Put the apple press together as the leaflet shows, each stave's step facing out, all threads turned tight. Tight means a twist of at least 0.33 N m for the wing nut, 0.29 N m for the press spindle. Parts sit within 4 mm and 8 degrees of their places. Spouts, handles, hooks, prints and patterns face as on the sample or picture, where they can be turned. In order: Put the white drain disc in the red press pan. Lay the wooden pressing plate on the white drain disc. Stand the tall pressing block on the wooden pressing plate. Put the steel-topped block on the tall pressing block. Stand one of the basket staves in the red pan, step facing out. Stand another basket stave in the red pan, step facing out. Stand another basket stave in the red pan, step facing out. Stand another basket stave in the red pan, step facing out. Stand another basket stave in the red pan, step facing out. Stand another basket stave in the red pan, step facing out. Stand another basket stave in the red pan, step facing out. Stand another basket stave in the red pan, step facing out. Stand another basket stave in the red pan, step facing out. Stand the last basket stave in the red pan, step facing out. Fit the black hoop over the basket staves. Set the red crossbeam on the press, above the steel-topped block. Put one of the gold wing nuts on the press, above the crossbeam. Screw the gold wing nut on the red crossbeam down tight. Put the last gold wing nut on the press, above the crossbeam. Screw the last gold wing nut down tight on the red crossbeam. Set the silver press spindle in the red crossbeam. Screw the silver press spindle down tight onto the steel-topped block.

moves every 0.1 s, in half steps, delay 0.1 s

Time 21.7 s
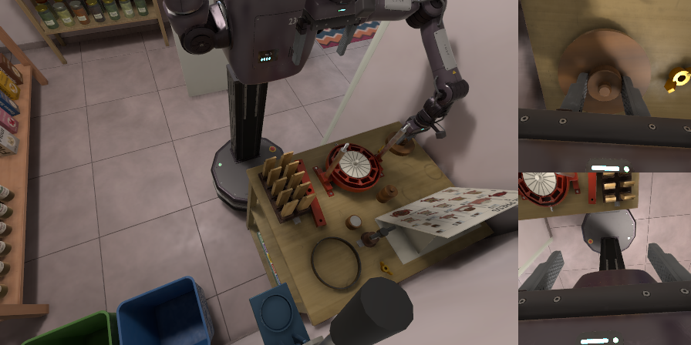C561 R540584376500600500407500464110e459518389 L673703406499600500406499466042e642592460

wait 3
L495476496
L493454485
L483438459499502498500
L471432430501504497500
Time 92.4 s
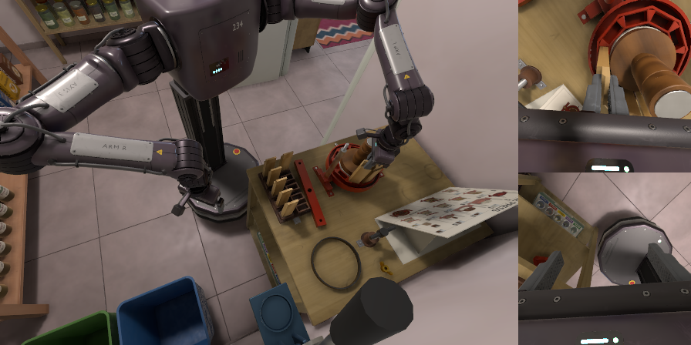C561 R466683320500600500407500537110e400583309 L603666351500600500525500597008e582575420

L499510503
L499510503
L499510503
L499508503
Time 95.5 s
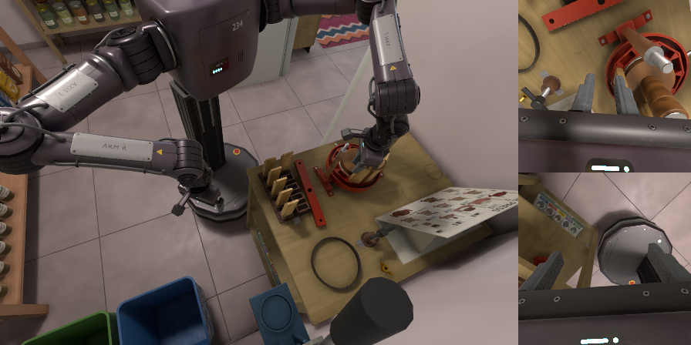C561 R466683320500600500407500537110e400584309 L584656343501600500517500599025e577568416

L399512454498466501500e464508445
L397512452500466500500e456510440
L396514450500466500500e448508438
L396514450498466501500e445516438
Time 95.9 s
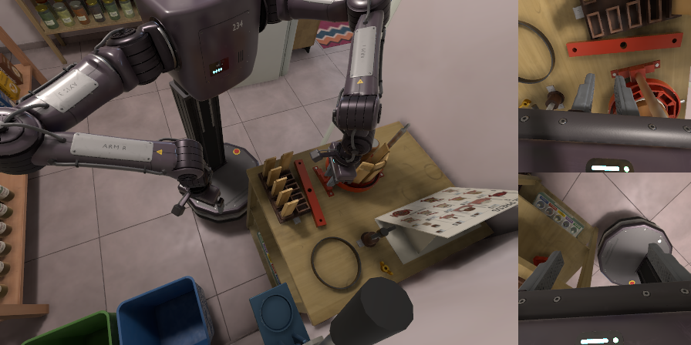C561 R466683320500600500407500537110e400584309 L562659332501600500492500600025e570568405

L400516453498466501500e445526441
L415516460498470501500e445524448
L430518469500476500500e447516458
L456522481500484500500e460512471
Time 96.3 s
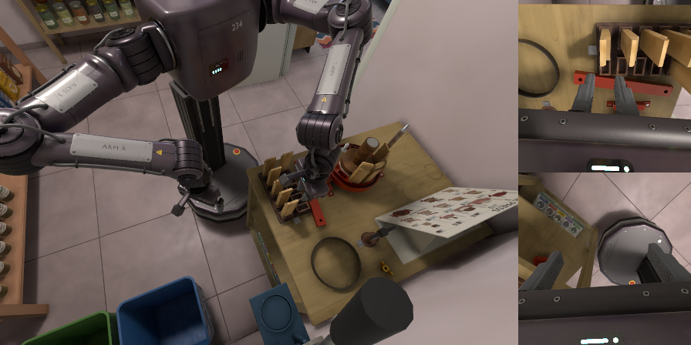C561 R466683320500600500407500537110e400583309 L542663321500600500468500595025e558572393

L481522493498492501500
L497514502
hold
L500500504500500500500
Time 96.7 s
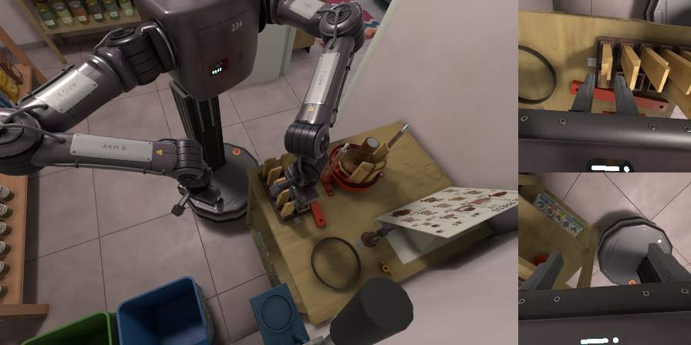C561 R466683320500600500407500537110e400583309 L537667319500600500463500593025e553574389

L499498503
hold
L499500503
L502518503
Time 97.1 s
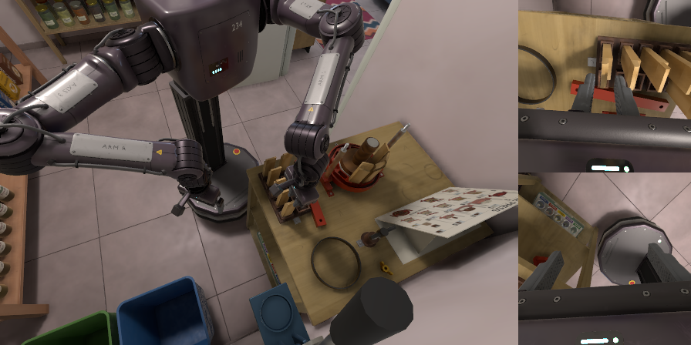C561 R466683320500600500407500537110e400584309 L537667319500600500463500593025e553574389

L502538503
L502544503
L499540503500500500475
L499524503
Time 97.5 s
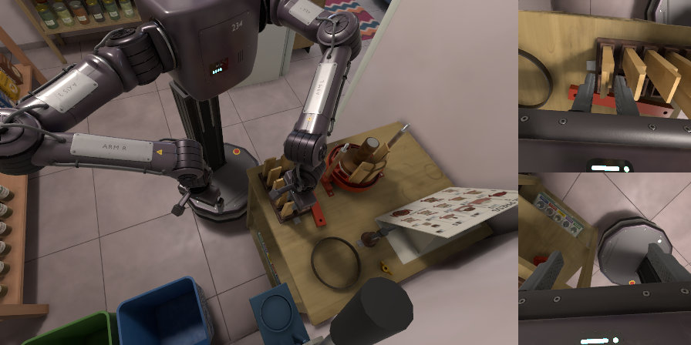C561 R466683320500600500407500537110e400583309 L538675319500600500463500593025e553578388

L500508504
L500500504
hold
hold
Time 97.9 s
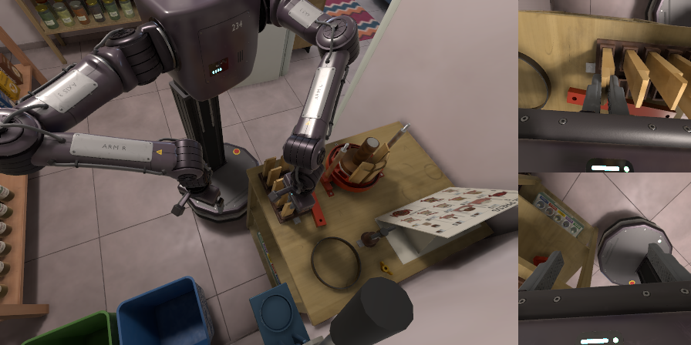C561 R466683320500600500407500537110e400583309 L537678319500600500463500593008e553581388

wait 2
L499480503
L499458503
L503442505500492500500
L511438510500480500500
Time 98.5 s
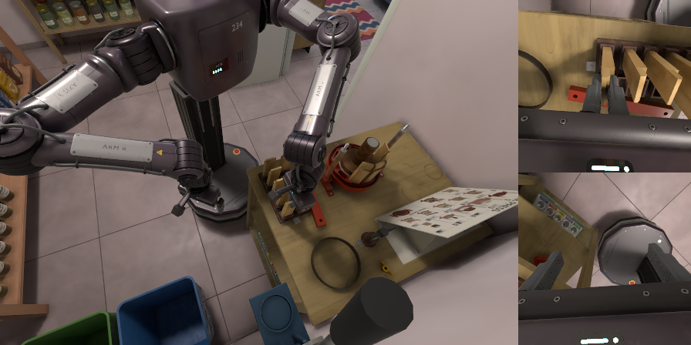C561 R466683320500600500407500537110e400583309 L537673319500600500463500593008e553578388

L539436520500458500500e521468522
L568440532500436500500e532458534
L587450542500424500500e538458544
L596460549500422500500e542470547
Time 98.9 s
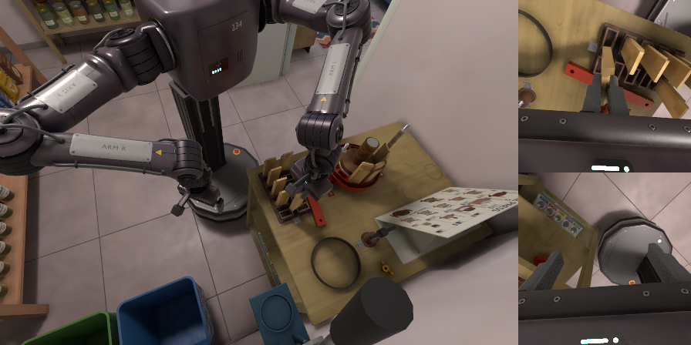C561 R466683320500600500407500537110e400583309 L546660322500600500436500577008e558570394

L599464553500420500500e542476549
L596468557501420502500e542486549
L592474562500420500500e540486555
L589484571500420500500e541490559
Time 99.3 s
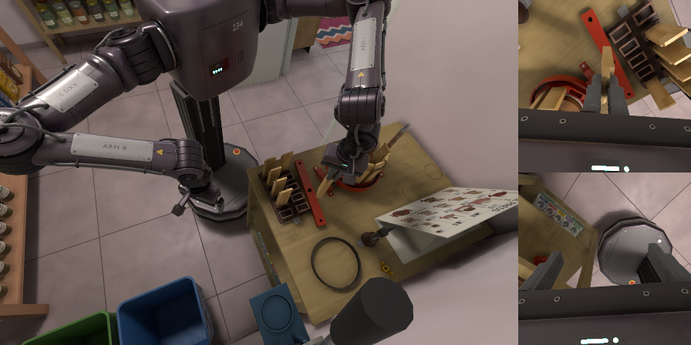C561 R466683320500600500407500537110e400583309 L567652333500600500404500527008e569564406

L584502579500420500500e544506564
L578518580500422500500e544520564
L567532574500426500500e539528556
L555540562500436500500
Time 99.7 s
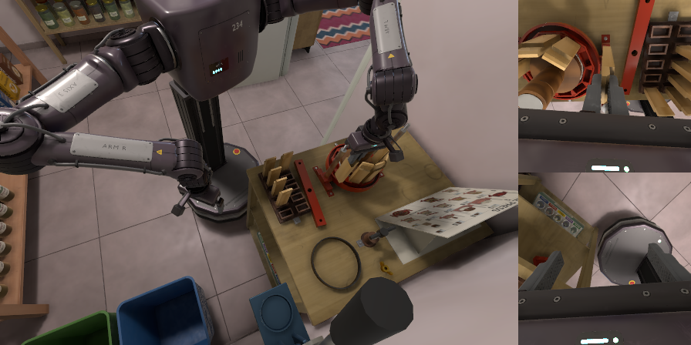C561 R466683320500600500407500537110e400584310 L586652349500600500406500467008e579564422

L531542537502458499500
L510536515502478499500
L499520503
hold
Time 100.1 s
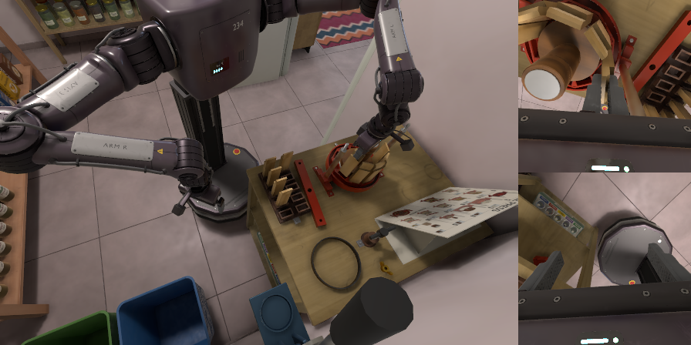C561 R466683320500600500407500537110e400584310 L594661358500600500423500437008e584570428

hold
L499498503498500501500
hold
L499500503
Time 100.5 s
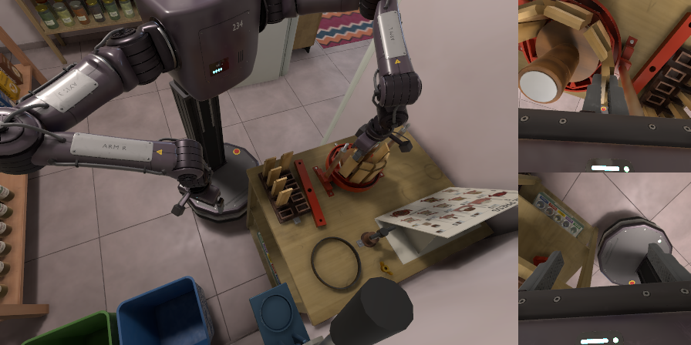C561 R466683320500600500407500537110e400584309 L594662357500600500423500436008e584571428

L499502503
L499506503
L499510503
L498510501
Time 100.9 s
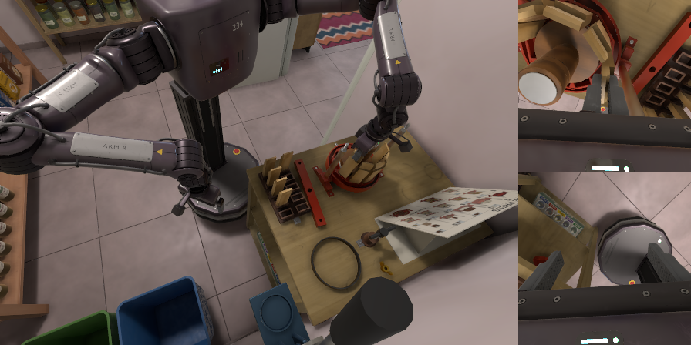C561 R466683320500600500407500537110e400584310 L594663357499600500423500436008e584571428

L499510503
L499510503
L499510503
L499510503
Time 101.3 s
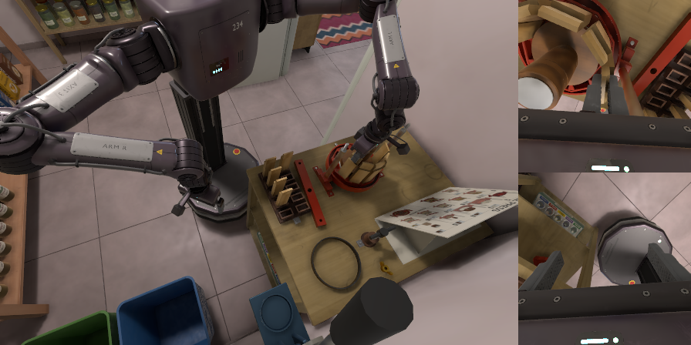C561 R466683320500600500407500537110e400584310 L594666357499600500423500436008e584573428

L499510503
L499508503
L499508503
L499510503
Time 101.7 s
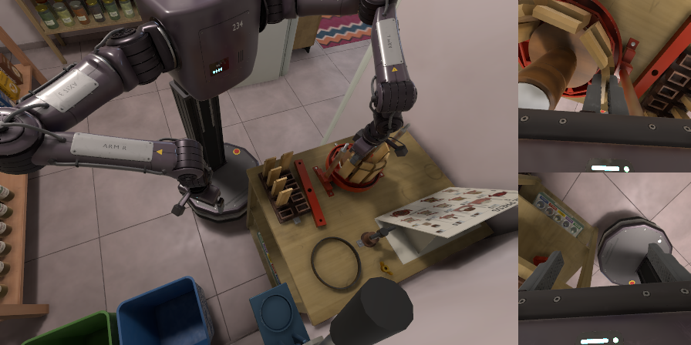C561 R466683320500600500407500537110e400584310 L594668357499600500423500436008e584574427

L499510503
L499498503
hold
hold
